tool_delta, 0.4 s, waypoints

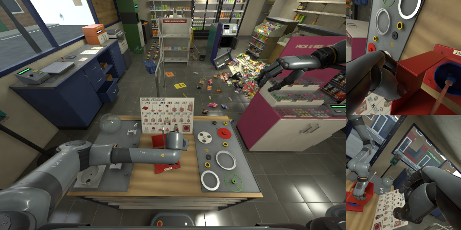R 360 238 387, -39 92 8, -90 -40 18, 33, tips 17 22 124, 26 71 125, 6 71 125, -13 40 67. L 19 630 358, -39 74 54, -89 -46 -1, 0, tips 17 -41 123, 25 -60 124, 6 -52 124, -13 -52 121. Base. Head 0 46. Camera 811, 0 72 70, 100 0 0

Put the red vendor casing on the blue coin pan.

R501500500500500500501t500499500i500500500m500500500r500500501 L520482529500500501500t498472485i499518493m500513492r500500500 B500500500
